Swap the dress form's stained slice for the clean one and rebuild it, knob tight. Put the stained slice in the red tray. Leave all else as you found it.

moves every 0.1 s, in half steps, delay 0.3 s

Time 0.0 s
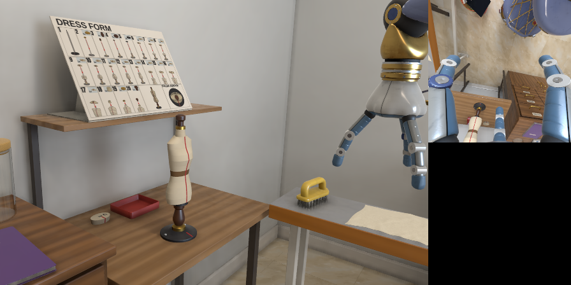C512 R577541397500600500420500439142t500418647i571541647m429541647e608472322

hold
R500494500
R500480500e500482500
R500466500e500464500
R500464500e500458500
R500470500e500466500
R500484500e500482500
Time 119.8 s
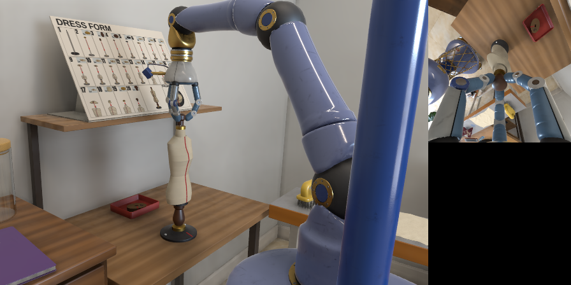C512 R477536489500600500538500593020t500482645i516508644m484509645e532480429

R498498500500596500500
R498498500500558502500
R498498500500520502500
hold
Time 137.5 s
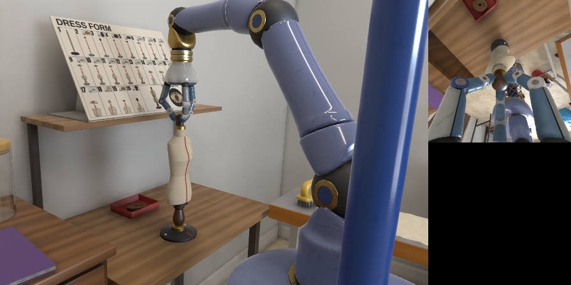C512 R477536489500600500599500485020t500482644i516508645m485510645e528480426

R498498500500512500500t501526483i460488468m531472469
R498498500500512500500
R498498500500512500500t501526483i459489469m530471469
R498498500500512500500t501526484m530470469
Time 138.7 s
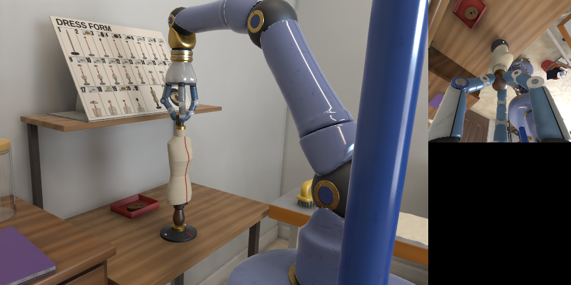C512 R477536489500600500592500461020t500483644i517505644m486513645e528480425

R498498498500502500500t501520488i464492475m525471475
R498498498500504500500t500507497i488497495m509490495
R498498498500508500500t500499500i500501500m500500501
R498500500500508500500t500499500i500501500m499500500
R498500500500508500500t500499500i500502500m498500500
R498500498500508500500t500498500i500502500m497499500
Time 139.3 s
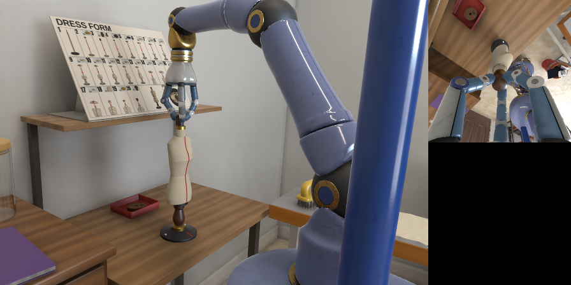C512 R477536489500600500591500459021t500482644i518504645m487514645e528480425

R500500498500506500500t500493501i505506500m493501500
R500500500500506500500t500486501i511511500m486503500
R500498500500508500500t500481502i517516500m482506501
R500488500t500479501i517513501m481507501
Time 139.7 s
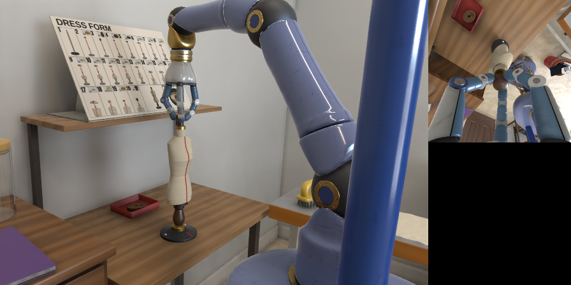C512 R477536489500600500588500453026t500480644i521506645m484515646e527480425

R502476500t500479501i516511501m482509501
R504466499t500480500i515509500m482509500
R507456497t500481500i516509500m483509500
R518448487t500482500i516510500m483509500
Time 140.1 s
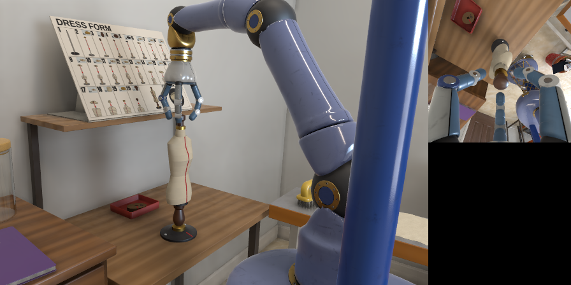C512 R477535488500600500586500449062t500461646i535520646m468520646e527480425

R533446475t500483500i516510500m483509500
R546454465t500485501i516510500m483510500
R553466460t500487500i513507500m487508499
R556476457t500491500
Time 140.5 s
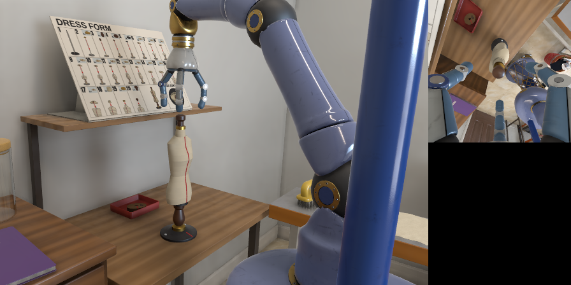C512 R479526487500600500586500449107t500437647i553530647m447530647e528479424

R556482459
R544490469t500499500
R528494480
R512498490
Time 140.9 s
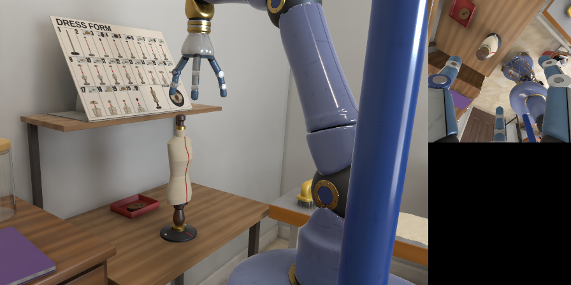C512 R490518479499600500586501449142t500419647i571541647m430541646e537471413

hold
R500500500
hold
hold
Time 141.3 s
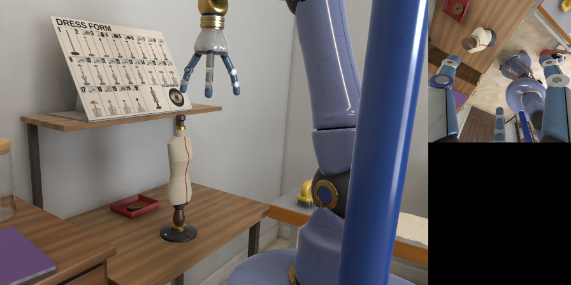C512 R497516474499600500586501449142t500418647i571541647m429541646e541468407

hold
hold
hold
hold
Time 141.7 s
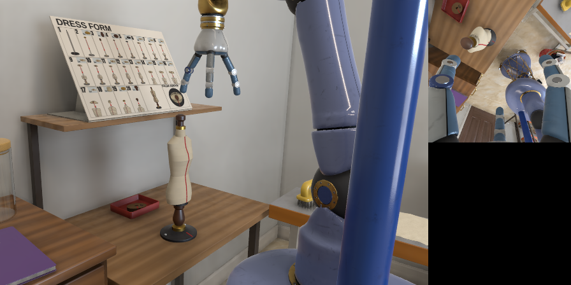C512 R497516474500600500586500449142t500418647i571541647m429541646e541468407

hold
hold
hold
hold
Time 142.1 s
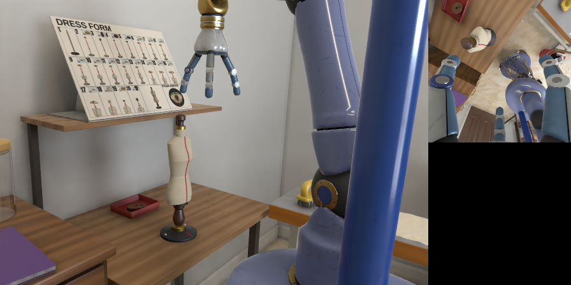C512 R497516474500600500586500449142t500418647i571541647m429541646e541468407

done
